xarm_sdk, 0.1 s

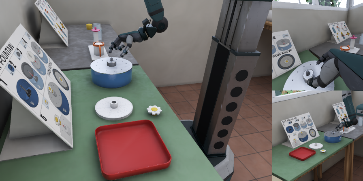R 491 46 122, 54 55 -64, 72 -70 0, 36, tips 15 12 125, 15 82 126, 6 44 75. Camera 520 976 465, -12 -86 -50, -99 11 4
arm.set_servo_cartesian([491.1, 46.1, 122.1, 179.9, -50.1, 45.8])
arm.set_gripper_position(323)
arm.move_thumb(15.3, 11.6, 124.6)
arm.move_index(15.4, 82.4, 125.6)
arm.move_middle(6.1, 43.7, 74.6)

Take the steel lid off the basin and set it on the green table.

arm.set_servo_cartesian([507.8, 65.2, 102.1, 179.9, -50.0, 48.1])
arm.set_gripper_position(255)
arm.move_thumb(15.3, 17.6, 124.6)
arm.move_index(15.4, 77.4, 125.6)
arm.move_middle(6.1, 43.7, 74.7)
